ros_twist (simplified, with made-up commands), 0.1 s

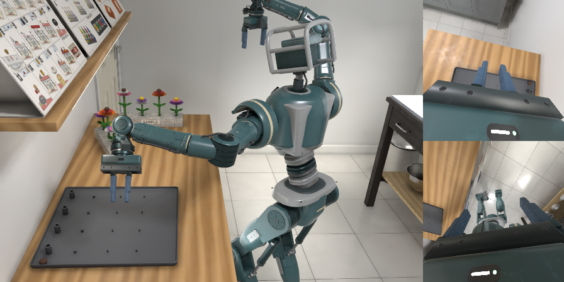R 395 -132 485, 0 0 -100, 0 -100 0, 110. L 20 786 238, -52 41 -74, 62 78 0, 26. Base. Camera -841 1235 899, 66 -60 -45, -66 -75 4

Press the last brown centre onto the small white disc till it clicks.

right_twist: {linear: {x: 0.000, y: 0.000, z: 0.000}, angular: {x: 0.00, y: 0.00, z: 0.00}}
right_gripper: {position: 0.110}
left_twist: {linear: {x: 0.000, y: 0.000, z: 0.000}, angular: {x: 0.00, y: 0.00, z: 0.00}}
left_gripper: {position: 0.026}
cmd_vel: {linear: {x: -0.091, y: -0.001}, angular: {z: -0.14}}
